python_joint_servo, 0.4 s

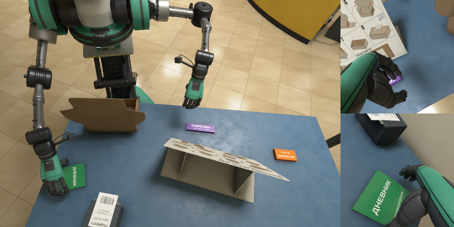R joints 57 18 -31 61 27 -62 12, 707 -197 816, 2 1 -100, 100 9 2, 96, tips 15 -19 119, 21 113 120, 4 114 122, -13 114 117, -28 111 98. L joints 24 84 -15 108 92 -63 3, 467 365 926, -18 -10 -98, -94 31 14, 32, tips 15 -24 124, 21 -71 125, 4 -71 125, -13 -71 122, -28 -73 109. Torso joints 227. Base. Camera 949 172 1631, -51 13 -85, 18 98 4
right.servo_j([0.994, 0.314, -0.533, 1.064, 0.475, -1.084, 0.207])
right.gripper.move(0.096)
right.move_thumb(0.015, -0.019, 0.119)
right.move_index(0.021, 0.113, 0.120)
right.move_middle(0.004, 0.114, 0.122)
right.move_ring(-0.013, 0.114, 0.117)
right.move_little(-0.028, 0.111, 0.098)
left.servo_j([0.417, 1.475, -0.259, 1.882, 1.613, -1.102, 0.054])
left.gripper.move(0.032)
left.move_thumb(0.015, -0.024, 0.124)
left.move_index(0.021, -0.071, 0.125)
left.move_middle(0.004, -0.071, 0.125)
left.move_ring(-0.013, -0.071, 0.122)
left.move_little(-0.028, -0.073, 0.109)
torso.move(0.227)
base.move(0.000, 0.000, 0.000)

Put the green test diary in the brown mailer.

right.servo_j([0.993, 0.307, -0.537, 1.037, 0.461, -1.068, 0.216])
right.move_ring(-0.013, 0.114, 0.118)
left.move_thumb(0.016, -0.024, 0.124)
left.move_middle(0.004, -0.070, 0.125)
left.move_ring(-0.013, -0.070, 0.121)
left.move_little(-0.028, -0.074, 0.109)
